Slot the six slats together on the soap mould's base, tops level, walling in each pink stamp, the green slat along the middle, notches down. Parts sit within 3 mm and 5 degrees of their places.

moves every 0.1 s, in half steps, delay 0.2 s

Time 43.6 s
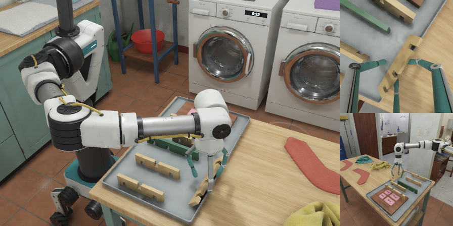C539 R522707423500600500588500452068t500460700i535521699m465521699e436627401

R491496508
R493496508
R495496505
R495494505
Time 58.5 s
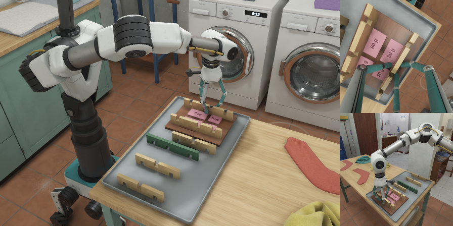C539 R532705514499600500549501587029t500479700i518510699m482511699e471598458

R493434487
R484444464
R472460428
R456478391
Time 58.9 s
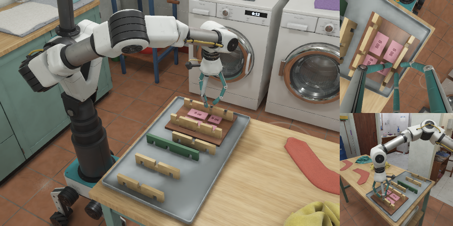C539 R531696512499600500549501587029t500479700i518510699m482511699e469594457

R446490360
R438496341500498498500
R438506341e416494385
R443516357e424502402
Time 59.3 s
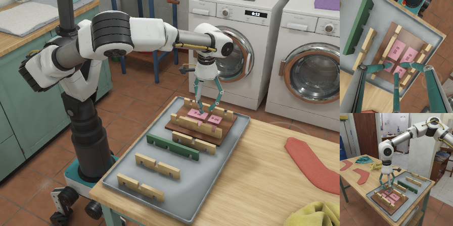C539 R524692494499600500549500587029t500479700i518510699m482511699e460589444

R454522391
R471520431
R484514463
hold
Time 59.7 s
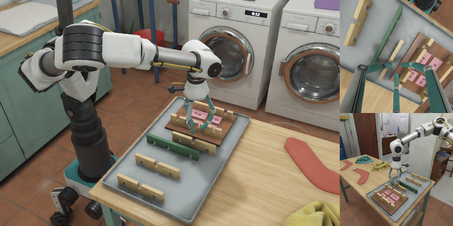C539 R516695471500600500549499587029t500479700i518510699m482511699e447588427

R497504497
hold
hold
hold
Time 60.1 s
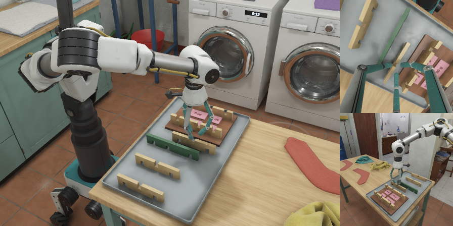C539 R514697467500600500548500587029t500479700i518510699m482511699e444589424

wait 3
R499502504
R499508504
R499520504e507526486
R498530502e512540481
R500540502e514546479
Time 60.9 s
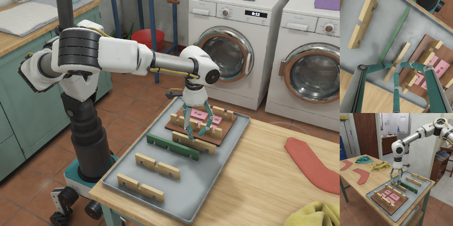C539 R514698468500600500549500587029t500479700i518510699m482511699e445589424

R500542502e511536483
R498538502e510526492
R498532502e509518496
R498522502
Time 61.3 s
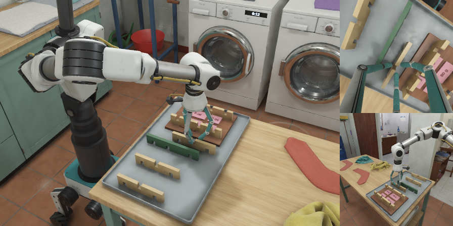C539 R514704467500600500549500587029t500479700i518510699m482511699e447595421

R500512502t500503500i499499501m502498500
R498506502t500505500i497498501m504497500
Rt500505500i496498500
Rt500505500i495497500m504498500
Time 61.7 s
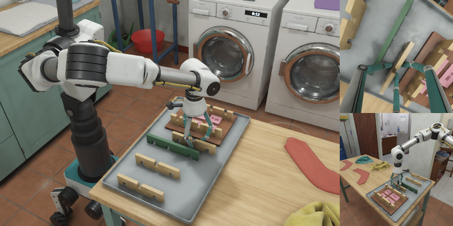C539 R514708467500600500549500587028t500480700i518510699m482510699e448597421

Rt500505500i495497500m504498500
Rt500501500i495497500m505497500
Ri494497500m499500500
Ri494496499
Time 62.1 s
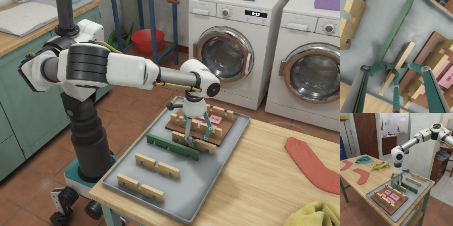C539 R514709467500600500549500587018t500485700i514508700m486508700e448597421

Ri494496499
Rt500504499i497497498m503498499
Rt500508497i494494497m509495497
hold
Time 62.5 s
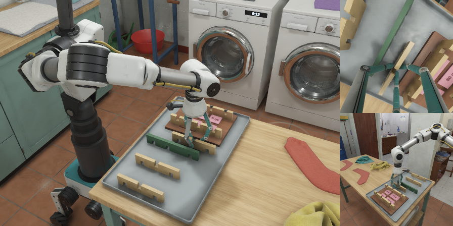C539 R514709467500600500549500587015t500484700i508506700m486508700e448597421

Rm504496499
Ri496493497m500496499
R499496504m499496500
R499486504i497492498
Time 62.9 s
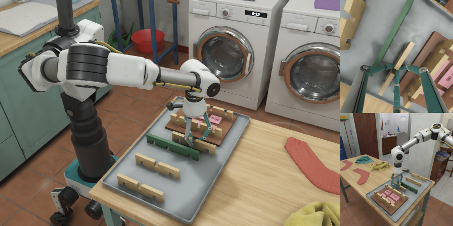C539 R514709467500600500549500587009t500485699i506506699m492506698e448597421

R498472502
R500450502i499492499
R500434502
R503424505500494500500
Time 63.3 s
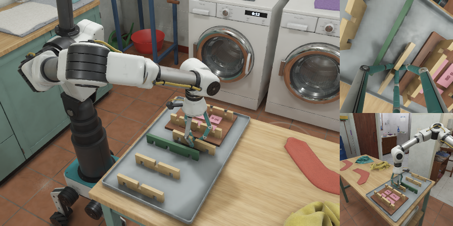C539 R514707468500600500549500587009t500485699i505506699m491506699e448597421

R506424511500484500500
R519438523500464500500
R532454534498440500500
R545474550498414500500m499496499
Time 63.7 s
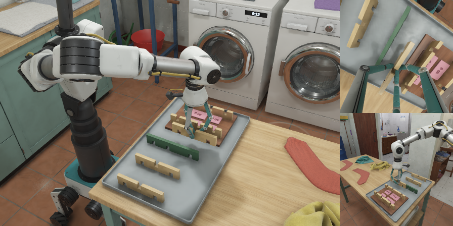C539 R515696468500600500546500589009t500485699i506505699m491506699e445592421

R556488560496396501500
R561496565496384499500
R563498566496380499500e561536548
R561500567498378498500e558534551
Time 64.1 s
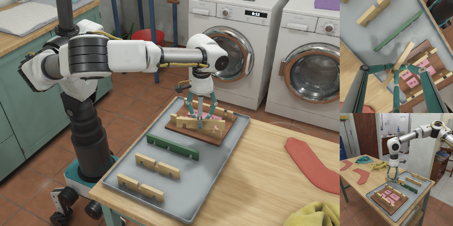C539 R521691474500600499505501600009t500485699i506505699m491505698e451594426

R559502565497382497500e554536550
R553508558497396497500
R543514548497414497500
R529514533499440496500
